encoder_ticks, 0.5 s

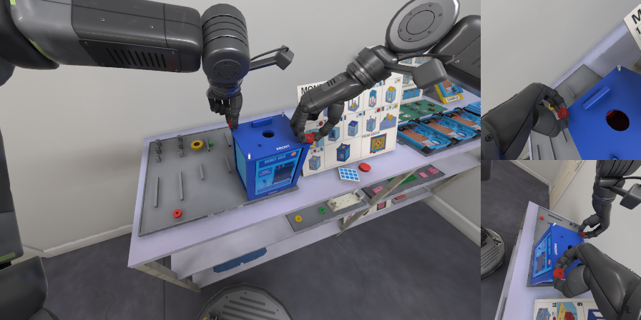R joints 113 36 -82 88 123 -78 -38, 489 -80 221, 1 -3 -100, -5 100 -3, 15, tips 15 32 123, 23 62 125, 7 64 124, -10 40 64, -21 40 58. L joints 142 28 -115 105 89 -80 95, 521 119 218, 0 -1 -100, -92 -39 1, 15, tips 17 -33 123, 23 -62 124, 6 -63 125, -10 -40 64, -21 -39 58. Torso joints 189. Base. Head 12 38. Camera 155 16 471, 67 16 -73, 20 -98 -3
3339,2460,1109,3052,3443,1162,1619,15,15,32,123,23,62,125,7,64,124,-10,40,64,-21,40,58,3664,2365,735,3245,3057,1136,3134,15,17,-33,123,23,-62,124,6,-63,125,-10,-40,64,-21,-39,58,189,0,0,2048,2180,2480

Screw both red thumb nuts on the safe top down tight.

3533,2506,917,3299,3108,1328,2484,0,18,57,113,21,48,120,6,51,119,-10,40,59,-21,41,54,3546,2555,853,3233,3179,1389,2342,0,16,-55,115,22,-52,121,6,-51,120,-10,-40,59,-21,-40,53,189,0,0,2048,2179,2480
